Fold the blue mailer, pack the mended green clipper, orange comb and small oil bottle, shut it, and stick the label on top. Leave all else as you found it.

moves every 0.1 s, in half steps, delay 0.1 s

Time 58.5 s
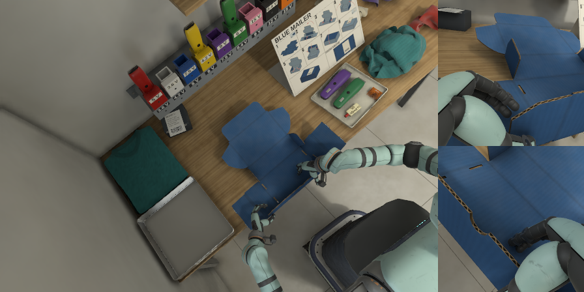C567 R532810329504594466424525560073t513497605i518583606m504582604e620780337 L490808298562561548561500421033t513483605i517438605m504437605e510782194

L501496558t501495500i500503500m500501500
L520496552t501491498i500504499m500502499e499516542
L534496545t501495499i500501500m500500499e511518535
L545496534t501493499i500503500m500503500e518518523
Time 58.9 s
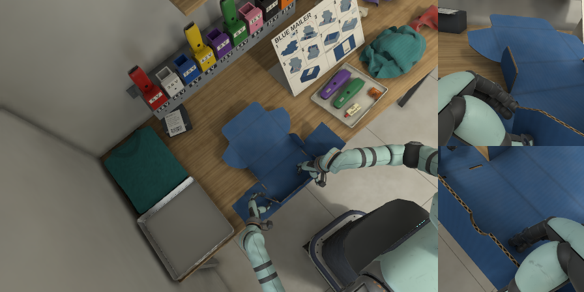C567 R532810329504594466424525561073t513497605i518583606m504582603e620780337 L489807310563561548561500421026t512480604i517442605m504439605e506784204

L554498524502500498500t502495499i500503499
L559498507504500496500t502504501i500498500m500501501
L558498493505500494500t501507502
L541500491t501509502i500496501
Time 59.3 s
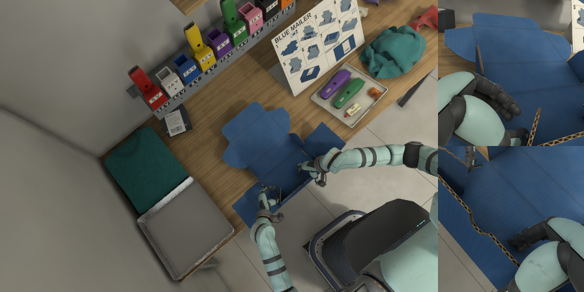C567 R532810329504594466424525560073t513497605i518583606m504582603e620780337 L500807315563560549561500421017t512473603i517445604m504442605e511788206

L520500496502500498500t502508501
hold
hold
hold
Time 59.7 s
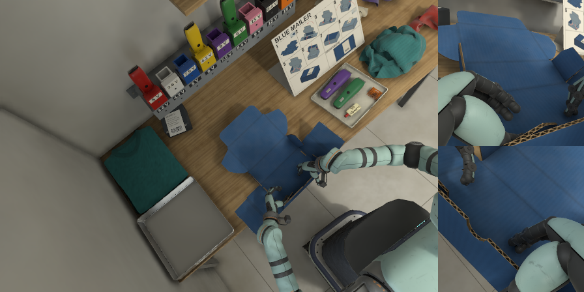C567 R532810328504594466424525560074t512495605i518583606m505580604e620780337 L505807314565557550561500421027t512481605i517441605m504441605e515789204

hold
hold
L475486494496490504500
L449476486493484509500
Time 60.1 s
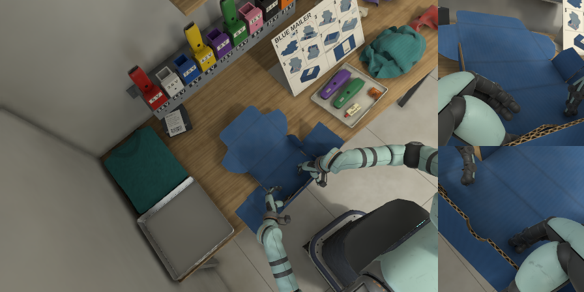C567 R532810328504594466424525560074t512494604i518583606m505580604e620780337 L505807314565557550561500421028t512482605i517441605m504441605e515789205

L436482473495488506500t501501500
L437490465499498506500i500499500m500499500e476480476
L458490473502514522500t500498500e477480484
L481486488505528542500t499499500i500498500m500498500
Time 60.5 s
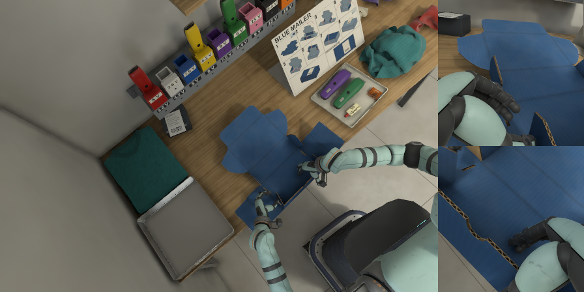C567 R532810328504594466424525560074t512495604i518583606m505580604e620780337 L493804309559562552566501425029t514483605i517441605m504441605e510785201

L494478495506534550500t499499500i500499500
L500472494506534550500t499500500i500499500
L501468494506534550500i500499500m500499500
L502466496506536550500t500501500i500498500m500498500
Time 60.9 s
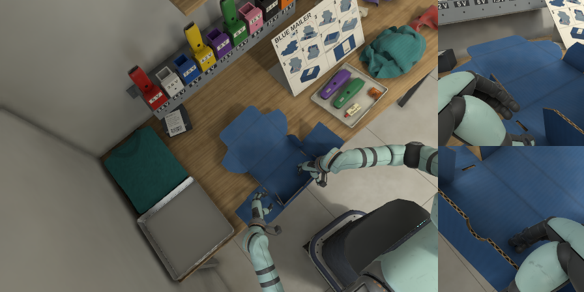C567 R532810328504594466424525560074t512495604i518583606m505580604e620780337 L490800306545578543543523413030t513482605i518440605m504439605e504780199

L502468498506536548500m500499500
L502472500506536548500t500502500m500499500e476484506
L501474510502540544500t500501500e465480519
L496476522497546538500t500501500m500499500e449470540
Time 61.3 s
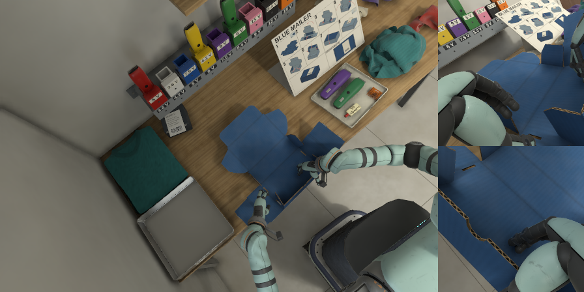C567 R532810328504594466424525560074t512495604i518583606m505580604e620780337 L490794305524590537506537407032t513483605i518438605m504438605e499776199

L485476541493550533500e439464565
L479478556491550531500t500501500i500499500
L475480564491550533500
L475482564491548531500i501500500
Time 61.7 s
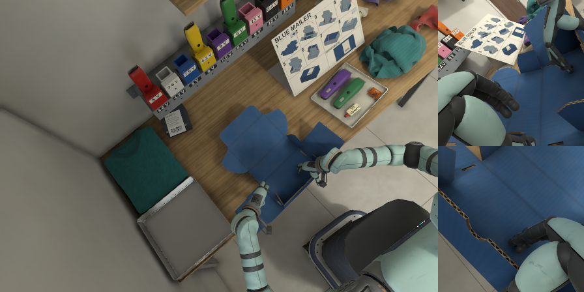C567 R532810328504594466424525560074t512495605i518583606m505580604e620780337 L487789313510596527462529412034t513484605i518438605m504437605e486769212

L478488554490542523500i500501500
L483498540491532515500t500498500i500502500m500502500
L484516529490518503500t500495500m500501500
L486534521487504493500t500498500m500502500
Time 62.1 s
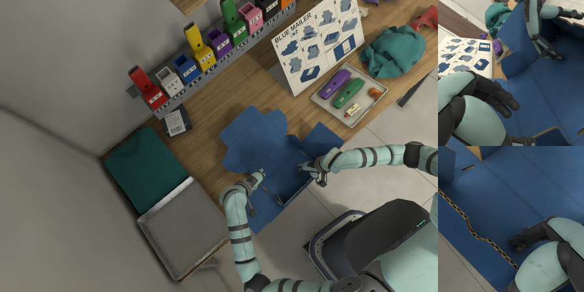C567 R532810329504594466424525560074t512495605i518583606m505580604e620780337 L482788324500598518432514428034t513484605i518438605m504437605e479761232

L489552517485498489500t500497500i500502500
L491558513487500489500t500493498i500505499m500503499
L495536506491500493500t500495500i500504500m500504500
L500512502i500504500m500505500
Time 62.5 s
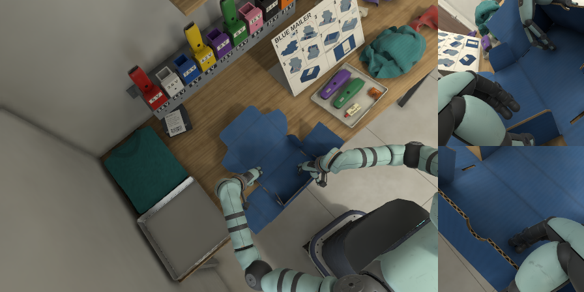C567 R532810329504594466424525560074t512495605i518583606m505580604e620780337 L479798328508599508431512428027t513480604i518440605m504439605e481762241

L500500500t500499501i500503501
L500498500t500497500i500504500m500505500
Lt500496500i500505500m500505500
Lt500496500i500505500m500505500
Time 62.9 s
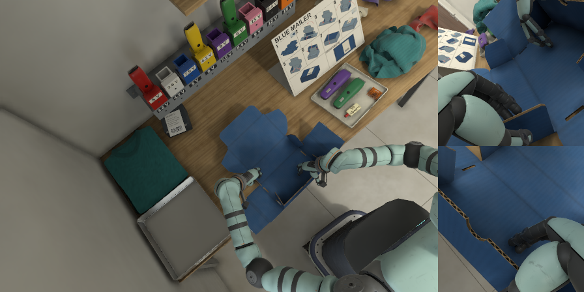C567 R532810328504594466424525560074t512495604i518583606m505580604e620780337 L479800328509599507432511428018t513476605i518445605m504445605e482762242

Lt500496500i500505500m500505500
Lt500496500i500505500m500505500
Lt500496500i500505500m500505500
Lt500496500i500505500m500505500
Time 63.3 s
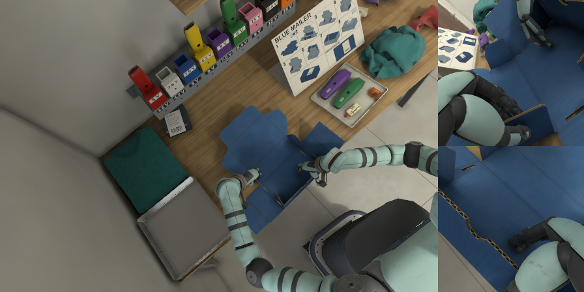C567 R532810328504594466424525560074t512495604i518583606m505580604e620780337 L479800328509599507432511428008t513471604i518451605m504451605e482762242

Lt500495500i500506500m500505500
Lt500495500m500505500
Lt500495498i500503498m500501499
Lt501489495i499506496m500503497
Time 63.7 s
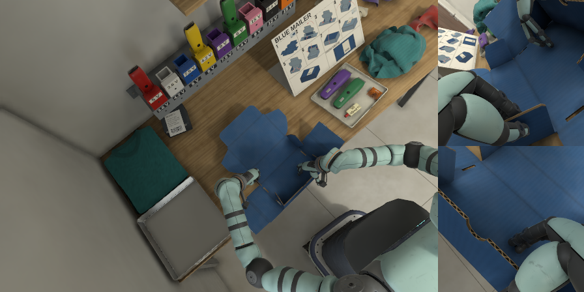C567 R532810328504594466424525560074t512495605i518583606m505580604e620780337 L479800328509599507432511428001t513468605i518456606m504455606e482762242

Lt502483492i499509495m500505496
Lt502484493
hold
hold
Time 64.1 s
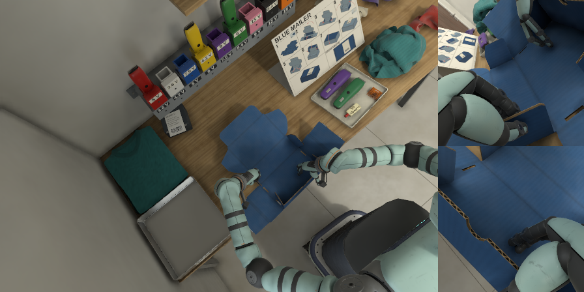C567 R532810329504594466424525560074t512495604i518583606m505580604e620780337 L479800328509599507432511428000t513466604i518456605m503455605e482762242

L500496500m501506497
L500492498
hold
hold
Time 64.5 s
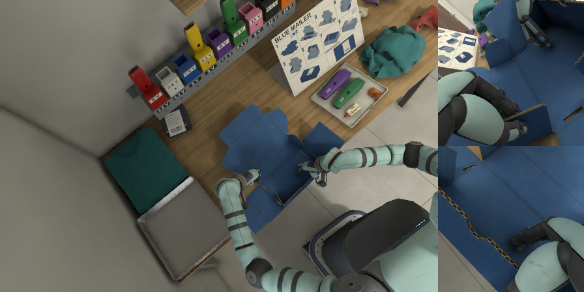C567 R532810329504594466424525560074t512495605i518583606m505580604e620780337 L479800328509599507432511428000t513466604i518456605m504455605e481762242

hold
L515494491517500515500
L529492484533502529500
L534494477539502535500e530548423
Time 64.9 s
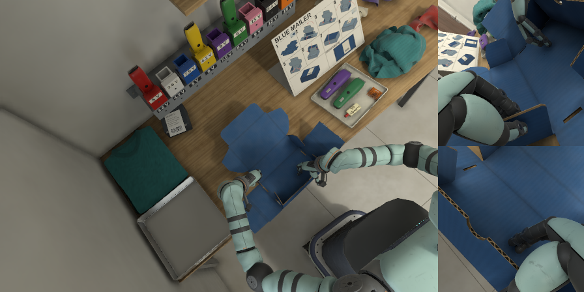C567 R532810329504594466424525560074t513495605i518583606m505580604e620780337 L481799327501599515431512429000t513466604i518456605m504455605e482764238

L536500479539500533500
L539504481539500533500
L537508483539502533500
L532512479539500533500
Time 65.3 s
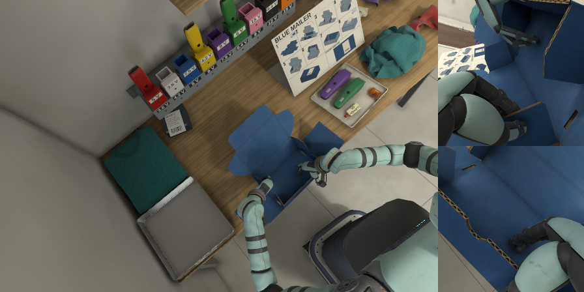C567 R532810328504594466424525560074t512495605i518583606m505580604e620780337 L487800323476587543427513433000t514467604i518456605m504455605e490775222

L530516477539500533500
L526518478535500531500e578544447
L521518482530500526500e567534458
L513510491517500515500e538516475
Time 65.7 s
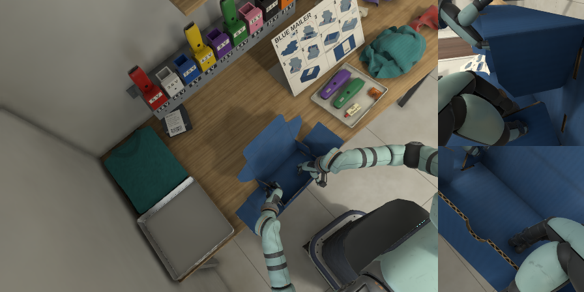C567 R532810328504594466424525560074t512495604i518583606m505580604e620780337 L492803319457564564424513437000t514467604i518456605m504456605e506785209

L506504496e513504491
L499502490502502502500
L495504482504502504500
L495504482504502504500
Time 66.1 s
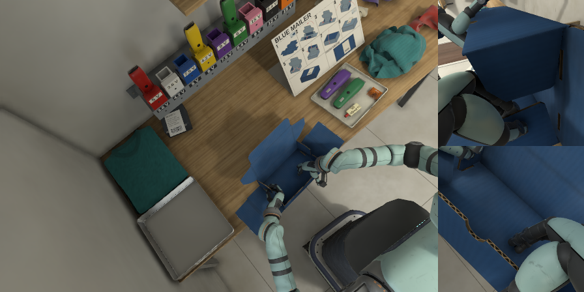C567 R532810328504594466424525560074t512494604i518583606m505580604e620780337 L491804317454557568423513438000t513467604i518456605m504455605e511787205

L497504486502500502500
L499504492502500500500
hold
hold
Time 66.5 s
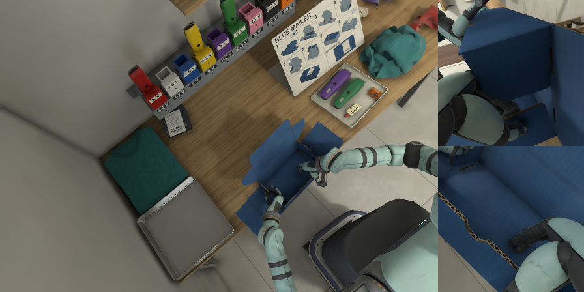C567 R532810328504594465424525560074t512494604i518583606m506580604e620780337 L490804315453554570423513438000t513466604i518456605m504455605e511786202

L503506494492500495500
L503510490487500489500
L503508492491502491500
hold
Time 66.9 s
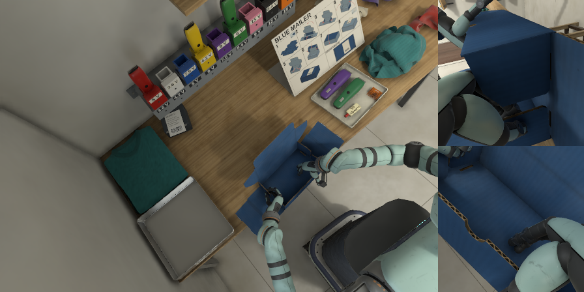C567 R532810328504594465424525560074t512494604i518583606m506580604e620780337 L491805314455559567423513437000t513466604i518456605m504455605e510785202

hold
R502500500 L502504498496500498500t503483493i499512495m500507497
R500488500t501502501i500501500m498502502 L502504496496500496500t505474487i498517492m500510495
R500480500t500498500i500503499m498504501 Lt505473486i498518491
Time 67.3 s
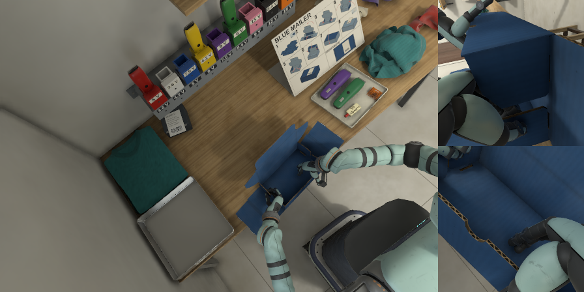C567 R532809328505594465424526560072t512496605i518583606m505580605e620780337 L491806314456560567423513437000t512466604i519457605m504455605e509785202

R502466498m499505500 L504504498i497517491m500510495
R512434497500494498500t500497499
R522408494500488500500t500501500i500501500m500500499 Lt506473485
R526412502497492506500t500503501i500502500m500499500
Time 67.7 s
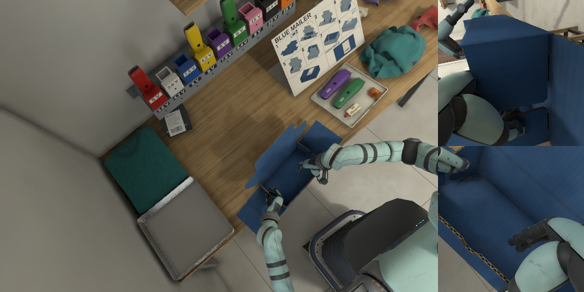C567 R533799328507593464423528558078t513494604i518583606m503585605e618778340 L491806314456561567423514437000t512466604i517457605m504455605e509785201

R527430516491500513500t500510502i500497501m500496500
R537446537486514523500t500503500i500499499
R547458554481526532500t500502499m500495500
R556468568477530536500i500501499m500496500e591536482
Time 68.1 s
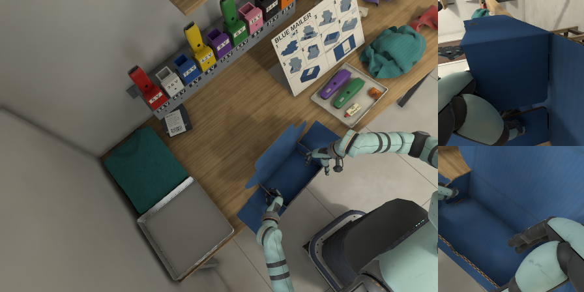C567 R540785333492590457423522560068t513500606i518581607m503581605e624775345 L491806314457561567423514437000t512466604i517457605m504455605e509785201

R563476577477532536500t500501499i500500498m500495500e592538470
R563482579479534538500t500504500i500496498m500496500e587536461
R559488577479532538500t500505500m500495500e578534451
R556500570481524538500t500505500i500498499m500496500e563532443
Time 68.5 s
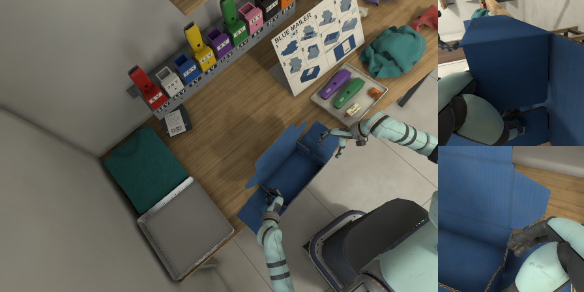C567 R551779350458575449434513574062t513501605i518577606m503576605e644783339 L491806314456561567423514437000t512466604i517457605m504455605e509785201

R551508562485518537500t500504500i500496500m500495500e551530440
R549518558487516537500t500504500i500494500m500496500e539528439
R544526551489512535500t500505500m500495500e525524442
R529534534492510529500i500495500m500496500
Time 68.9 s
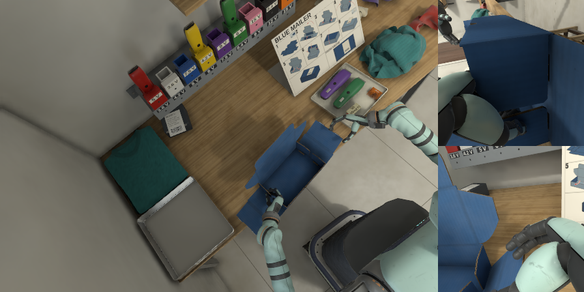C567 R561781363433553448441505581052t513506605i518572605m503571605e655789327 L491806314456561567423514437000t512466604i517457605m504455605e509785201

R511540517494508523500t500504500i500495500m500496500
R496550500497504512500t500504500m500497500
R487554489t500505500i500497500 Lt507473486m500511494
R489536489500500500500t500512499i500493499m500496499
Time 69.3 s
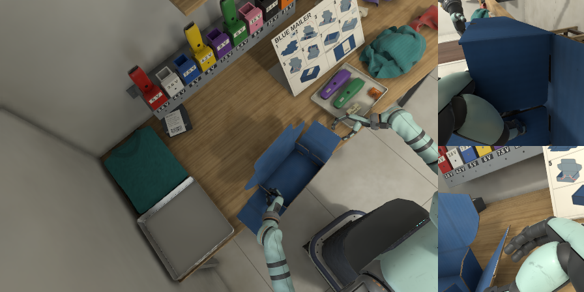C567 R563791367424541449444500583043t513511605i518566605m503566605e656793317 L491806314456561567423514437000t512466603i517456605m504456605e509785201

R496510494t500513498i500492499m500495499
Rt500499500i500501500m500501500
Rm500502501
hold
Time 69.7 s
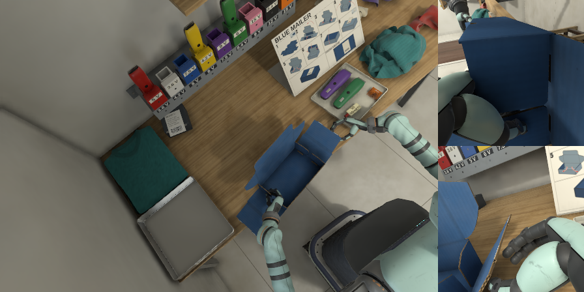C567 R561794366424541449445500583031t513519604i518562605m503564605e655794315 L491806314456561567423514437000t513466604i517457605m506456604e509785201

Rm500501500
R502496500
R504496500
hold
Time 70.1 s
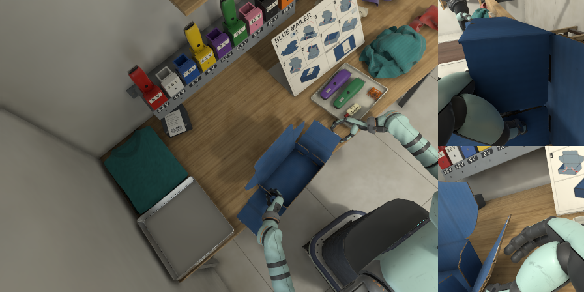C567 R562794366424541449445500583039t513514604i518565605m503565605e655794315 L491806314456561567423514437000t513466604i517457605m506456604e509785201

hold
hold
R473488494502494500500
R451480488504484502500t500499500e462496527 L502506498500500500500t507473485m498512493
R457480488514472505500
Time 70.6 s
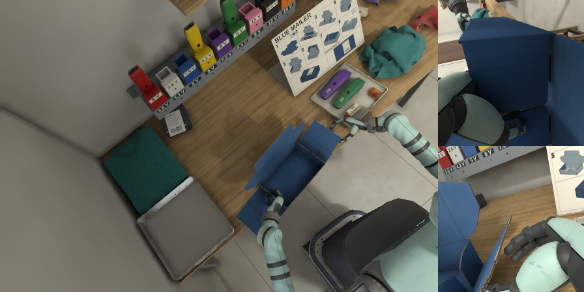C567 R559793365425541448443500582039t513514604i518565605m503565605e653794316 L491806314456561566423513437000t513466604i517457605m506456604e509785201

R473480490527464508500i500501500m500501500
R485480493533460507500 L502506500
R492482495533458507500t500499500
R489486493531458509500
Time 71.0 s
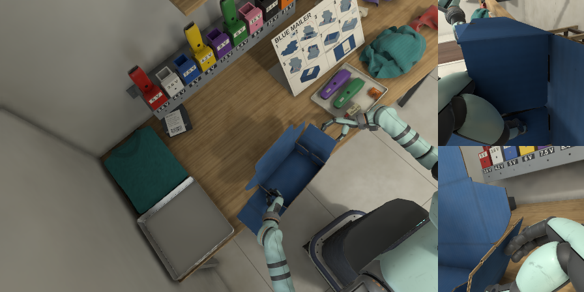C567 R553789363438548438425484564040t513513604i518566605m503566605e648791325 L491806314456560567423514437000t513466604i517457605m505456604e510785201

R485488489531460509500t500498500i500501500m500501500
R476490480535468513500e463492517
R467494471538476519500t500498500i500503500m500502500e459504491
R458500459538484525500m500502500
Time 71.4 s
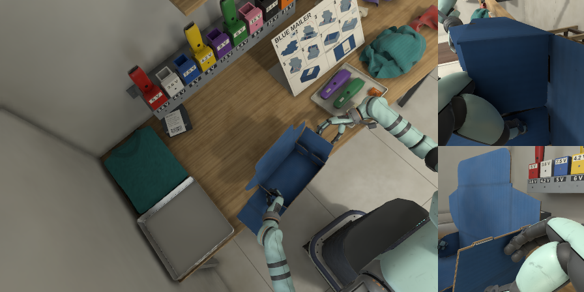C567 R550788360452560436412465533042t513512604i517567605m503567605e642787333 L491806314456560567423514437000t513466604i517456605m505456604e510785201

R454504454540490527500t500498500i500504500m500503500e471514466
R463506461542488525500t500497500i500505500m500503500e487506485
R474508474546486522500e492500499
R478512482547486516500t500497500i501504500m500502500
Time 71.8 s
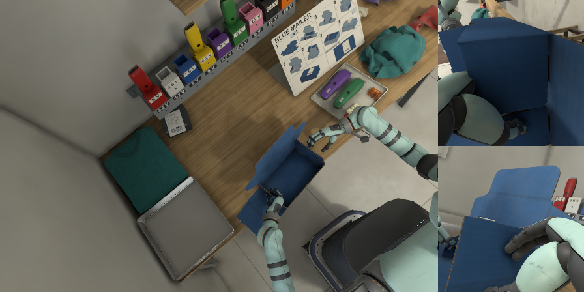C567 R540789352446568450419442509048t513510604i517570605m503570605e636789328 L491806314456560567423514437000t513466604i517457605m505456604e510785201

R479514484549488508500t500499500i501503501m500501500e490498501
R479516486552492502500e494500502
R483518489552494502500t500501500i500501500e500500502
R485520491552496504500t500506500i500495500m500498500e501504494
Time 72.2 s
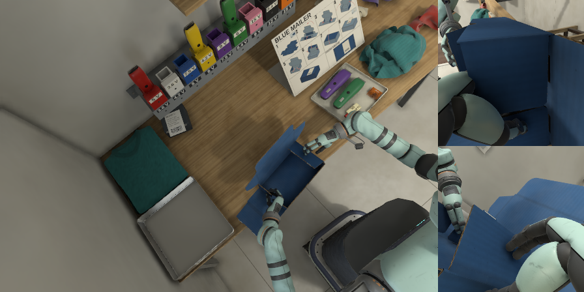C567 R536793350444578473424438479052t513508604i518573606m503571605e634789328 L491806314456560567423514437000t514466604i517456605m505456604e510785201

R487522493549496506500t501513499i500490499m500496500e505504492
R494514497530498503500t501520497i499485499m500493499e506502498
Rt500497500i500498500m500500501
Rm500502500
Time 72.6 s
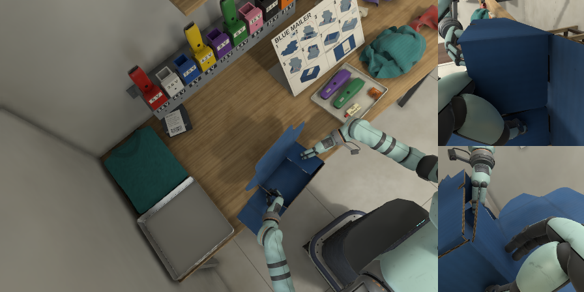C567 R533797349441581498427446458040t512515604i518568605m503568605e635790327 L491806314456560567423514437000t514466604i517456605m505456604e510785201

Rt501491500i500504500
Rt501495500i500503500
R500498498500500500500t500499500
Ri501501500
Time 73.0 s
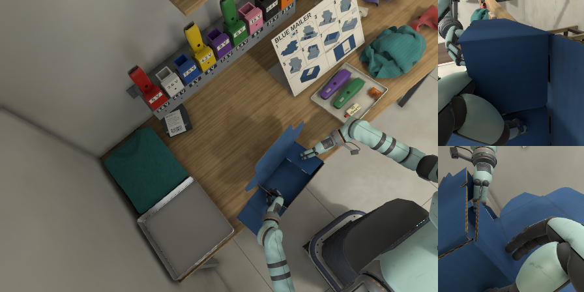C567 R533797349442581498427447457048t513508604i517570605m503569605e635790327 L491806314456560567423514437000t514466604i517456605m505456604e510785201

hold
R498502500506498500500t500502500
R492514501526492498500t500506500i500496500m500498500
R488526501542488495500t501512499i500492500m500496500
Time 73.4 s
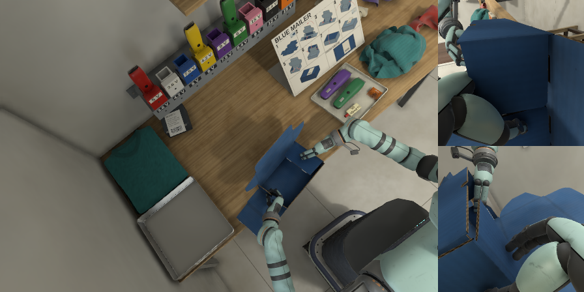C567 R533798349441581500427447456049t513509604i518571605m503570605e635790327 L491806314456560567423514437000t514466604i517456605m505456604e510785201

R490528503543488490500t500509499i500493500m500497500
R492526503541490487500m500497500
R494524500541490485500t501505500i500495500m500497500
R498520502535492485500
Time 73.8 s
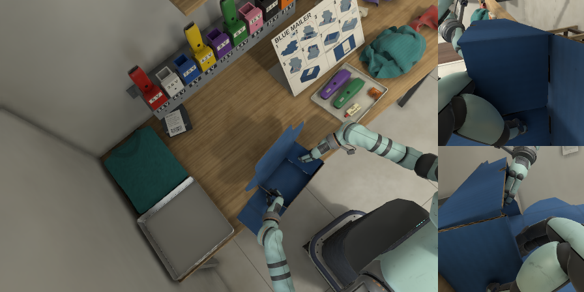C567 R531804351446582520429469436038t512516604i518567605m503566605e633789329 L491806314456560567423513437000t514466604i517456605m505456604e510785201

R500516506519494490500t501506500i500494500m500497500
R501512508t501507499i500494499m500497499
R501508510502498500500t501508499i500493499m500496500
R501506510502496500500t501509498i500492498m500496499
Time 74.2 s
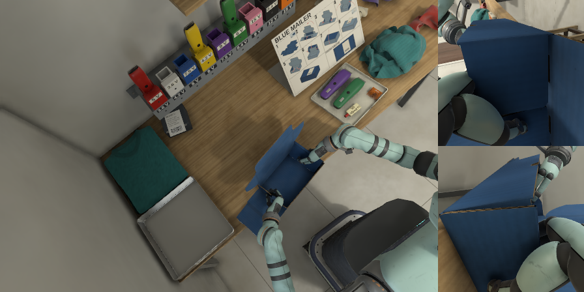C567 R530807352450581531431485429030t513520604i518563605m503563605e632788330 L491806314456560567423514437000t514466604i517456605m505456604e510785201

R503504508502496498500t500508499i500492499m500496500
R502500506t500508498i499492499m500496499
R502500504500498500500t500508498i499493499m500496499
R504500504t501509497i499491498m500495499
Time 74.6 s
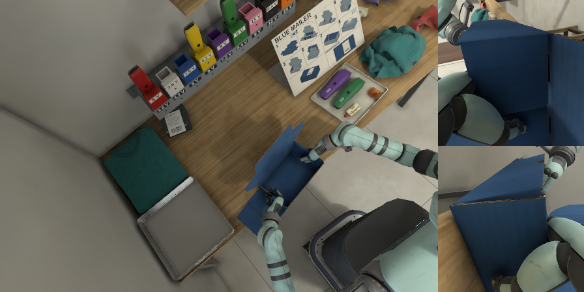C567 R530809354450581531433486427020t513526603i518558605m503558604e632787332 L491806314456560567423514437000t514466604i517456605m505456604e510785201

Rt501510497i500490497
R504498504t501511497i500489497m500495499
Rt501512497i500488497m500494499
Rt501513496i500487497
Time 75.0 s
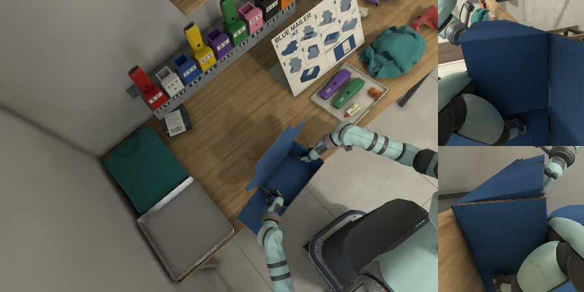C567 R531809354450581530433486427018t513527603i517557604m503557604e632787332 L491806313456560567423514437000t514466604i517456605m505456604e510785201

R502494500t502515495i500486496m500493498
R502490500t502516495i500486496m501493498
R502488500t502518494i499485496m501492498e496500496
R502488500t501516494i499487496m500493498
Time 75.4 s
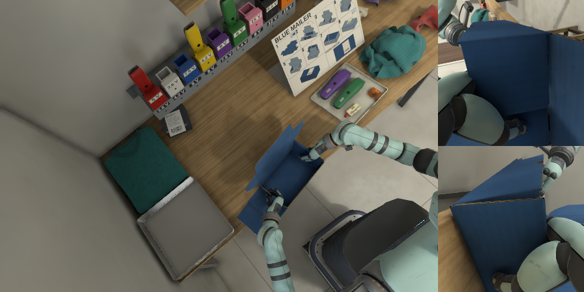C567 R531808354450581530433486427016t513527603i518556605m503556605e632787332 L491806314456560567423514437000t514466604i517456605m505456604e510785201

R502490500
Rt501517494i500487496m500493497
hold
hold
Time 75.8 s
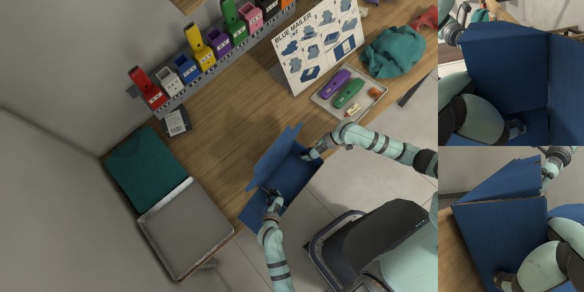C567 R531807354450581530433486427012t513529603i518553604m503554605e632787332 L491806314456560567423514437000t514466604i517456605m505456604e510785201

hold
hold
R502504498
R502512498
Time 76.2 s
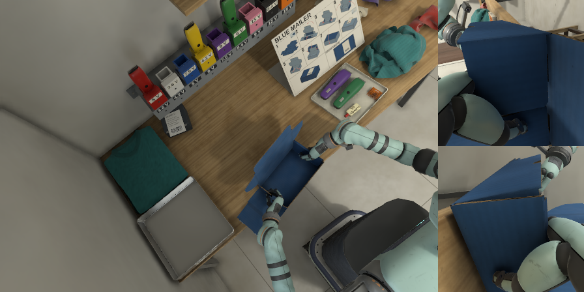C567 R531807355450581530433486427011t513529603i518552604m504553604e632787332 L491806314456560567423514437000t514466604i517456605m505456604e510785201

R502514498
R500514498t502519493i499489496m500494498
R500518498t502521491i499487495m500493498
R500522498t503524489i499485494m500492497
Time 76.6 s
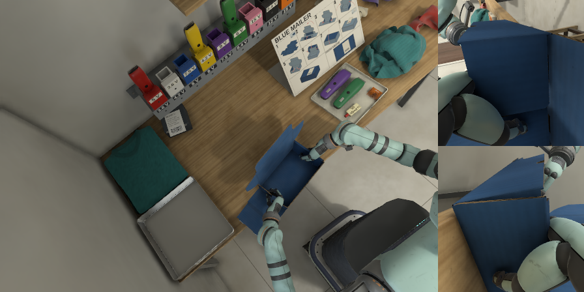C567 R531809354450581530433486427010t512529603i518552604m503552604e632787331 L491806314456560567423513437000t514466604i517456605m505456604e510785201

R500524500t504525488
R500524500
hold
hold
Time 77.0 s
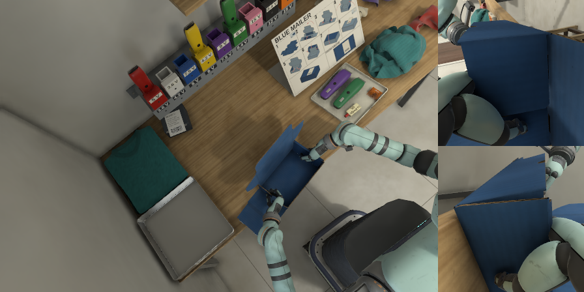C567 R531809354450581530433486427009t510529603i518551604m503552604e632787331 L491806313456560567423513437000t514466604i517456605m505456604e510785201

R498516502
R498508500
R500500500
R500494500
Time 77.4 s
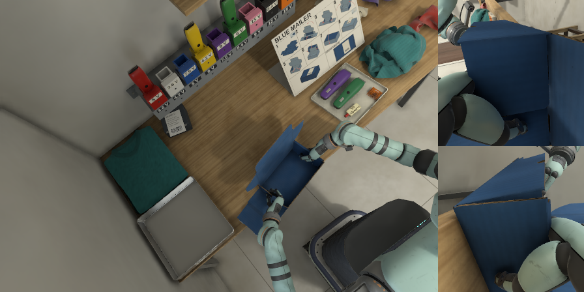C567 R531809354451582530433486427009t511530603i518551604m503552604e632787332 L491806314456560567423514437000t514466604i517456605m505456604e510785201

R498486500
R498480498m501495498
Rt504525488i498488495m501494498
Rt504526488
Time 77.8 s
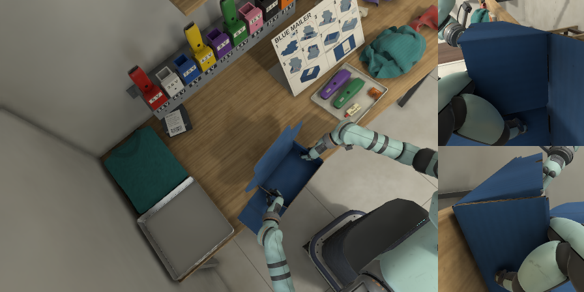C567 R531807355451582531433487427004t512531603i518547603m504549603e632787332 L491806314456560567423514437000t514465604i517456605m505456604e510785201

R504494498m500494498
hold
hold
R502498498
R502504500
